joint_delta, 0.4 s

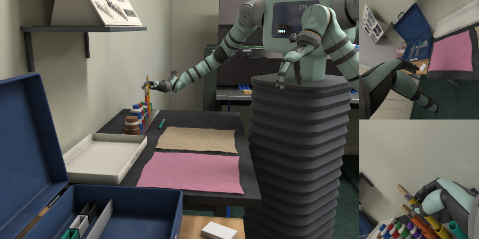R joints -19 48 5 62 -8 55 118, 328 -586 136, 78 63 0, 63 -78 3, 9, tips 13 28 104, 18 50 106, 4 49 105. L joints 20 26 -12 137 79 -148 93, 382 202 258, 0 0 -100, -100 0 0, 81, tips 13 10 103, 18 -89 104, 3 -90 105. Torso joints 401. Base. Camera 1230 736 413, -62 -74 -26, -77 64 0

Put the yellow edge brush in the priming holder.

R549479471405472566463491t501513495i499492498m500494498 B500500500
